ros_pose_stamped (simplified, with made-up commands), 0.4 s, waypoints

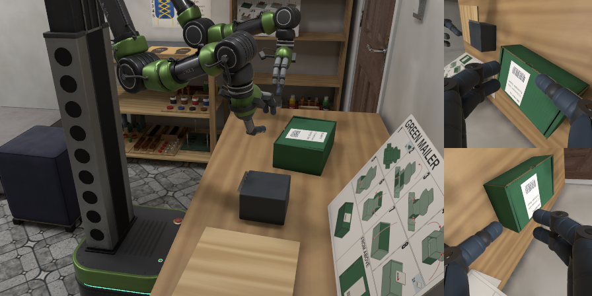R 572 -343 994, 37 67 -64, 27 58 76, 34, tips 0 -27 146, 12 25 147, -12 25 147. L 594 -53 994, -7 -75 -66, 4 66 -75, 40, tips 0 29 146, 12 -28 147, -12 -28 146. Base. Camera 632 -1299 1378, -16 88 -44, 98 18 -1
right_pose: {position: {x: 0.5719, y: -0.3428, z: 0.9938}, orientation: {x: 0.208, y: 0.883, z: 0.406, w: 0.114}}
right_gripper: {position: 0.0343}
right_thumb: {thumb_x: 0.0000, thumb_y: -0.0265, thumb_z: 0.1459}
right_index: {index_x: 0.0115, index_y: 0.0250, index_z: 0.1465}
right_middle: {middle_x: -0.0115, middle_y: 0.0248, middle_z: 0.1471}
left_pose: {position: {x: 0.5939, y: -0.0533, z: 0.9937}, orientation: {x: -0.030, y: -0.911, z: 0.412, w: 0.023}}
left_gripper: {position: 0.0397}
left_thumb: {thumb_x: 0.0000, thumb_y: 0.0289, thumb_z: 0.1457}
left_index: {index_x: 0.0115, index_y: -0.0279, index_z: 0.1466}
left_middle: {middle_x: -0.0115, middle_y: -0.0278, middle_z: 0.1465}
base: {forward: 0.0000, left: 0.0000, turn_left: 0.000}

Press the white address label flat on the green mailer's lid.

right_pose: {position: {x: 0.5320, y: -0.3388, z: 1.0086}, orientation: {x: 0.197, y: 0.879, z: 0.408, w: 0.147}}
right_gripper: {position: 0.0357}
right_thumb: {thumb_x: 0.0000, thumb_y: -0.0272, thumb_z: 0.1459}
right_index: {index_x: 0.0115, index_y: 0.0259, index_z: 0.1465}
right_middle: {middle_x: -0.0115, middle_y: 0.0257, middle_z: 0.1470}
left_pose: {position: {x: 0.5938, y: -0.0533, z: 0.9937}, orientation: {x: -0.030, y: -0.911, z: 0.411, w: 0.023}}
left_gripper: {position: 0.0398}
left_thumb: {thumb_x: 0.0000, thumb_y: 0.0297, thumb_z: 0.1455}
left_index: {index_x: 0.0115, index_y: -0.0274, index_z: 0.1465}
left_middle: {middle_x: -0.0115, middle_y: -0.0279, middle_z: 0.1464}
